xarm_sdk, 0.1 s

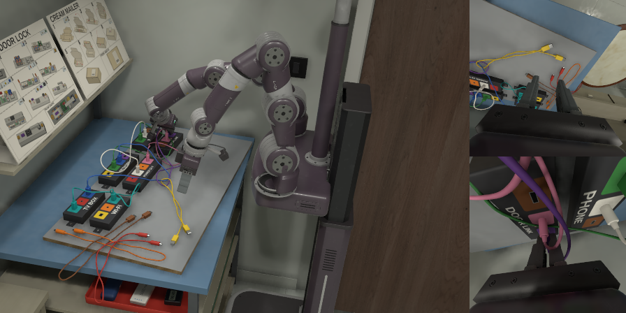R 549 -298 75, -4 -66 -75, 100 -9 2, 12. L 330 262 203, 24 2 -97, -10 100 0, 36. Base. Camera -19 1512 1074, 14 -85 -51, -98 -19 6
right.set_servo_cartesian([549.3, -297.5, 75.4, 178.2, 41.2, 83.6])
right.set_gripper_position(106)
left.set_servo_cartesian([330.2, 262.4, 203.2, 179.9, 13.7, -174.3])
left.set_gripper_position(324)
base.move(0.0, 0.0, 0.0)

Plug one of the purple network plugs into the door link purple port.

right.set_servo_cartesian([549.5, -298.0, 72.1, 178.1, 41.0, 83.8])
right.set_gripper_position(18)
left.set_servo_cartesian([330.5, 262.2, 203.2, 179.9, 13.7, -174.3])
base.move(0.1, 0.0, 0.0)
